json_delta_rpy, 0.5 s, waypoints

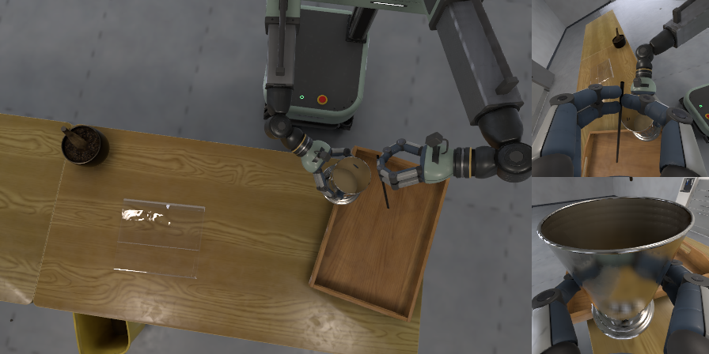R 688 88 921, 41 85 -34, 90 -43 0, 90, tips 0 -54 146, 12 52 147, -12 54 147. L 681 111 1146, 3 -87 -49, -89 20 -41, 0, tips 0 10 129, 12 -7 130, -12 -7 130. Camera 861 -90 1922, -15 -4 -99, -14 99 -2

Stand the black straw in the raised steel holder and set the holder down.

{"right": {"position": {"x": 8.2, "y": 157.8, "z": 9.8}, "rotation": {"roll": -0.1, "pitch": 0.1, "yaw": 15.9}, "grip": 0.60, "thumb": {"thumb_x": 0.0, "thumb_y": 32.2, "thumb_z": -3.0}, "index": {"index_x": 0.0, "index_y": -26.9, "index_z": -2.0}, "middle": {"middle_x": 0.0, "middle_y": -27.0, "middle_z": -1.0}}, "left": {"position": {"x": 13.5, "y": 81.8, "z": 58.0}, "rotation": {"roll": -12.4, "pitch": 19.0, "yaw": 24.6}, "thumb": {"thumb_x": 0.0, "thumb_y": -2.8, "thumb_z": -1.8}, "index": {"index_x": 0.0, "index_y": 1.3, "index_z": -1.0}, "middle": {"middle_x": 0.0, "middle_y": 1.2, "middle_z": -1.0}}}
